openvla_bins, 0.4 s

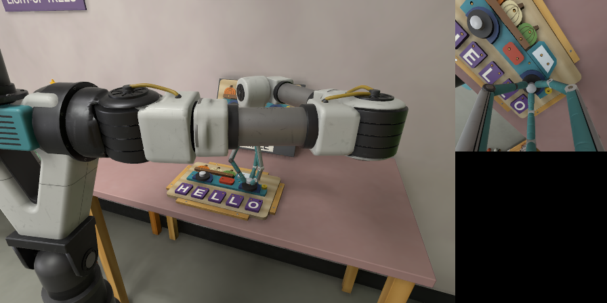R 71 91 868, 1 89 46, 100 -1 -1, 19, tips 0 -15 199, 14 8 199, -14 8 199. Base. Camera 546, -1 -88 -47

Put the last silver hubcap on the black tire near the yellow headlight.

129 132 131 128 128 128 5 128 128 128 128 128 128 128 128 128 128 128 128
